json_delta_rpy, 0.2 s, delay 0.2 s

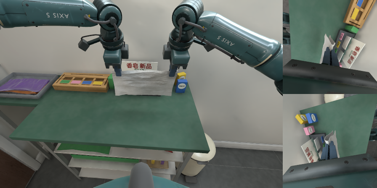R 534 -117 211, 25 -1 -97, -97 0 -25, 2. L 538 87 210, 24 0 -97, 97 -1 24, 2. Base. Head 0 42. Camera 113 0 479, 74 0 -67, 0 -100 0

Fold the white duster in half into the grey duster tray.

{"right": {"grip": 0.00}, "left": {"grip": 0.00}, "base": {"forward": 14.8, "left": 32.1, "turn_left": 1.4}}
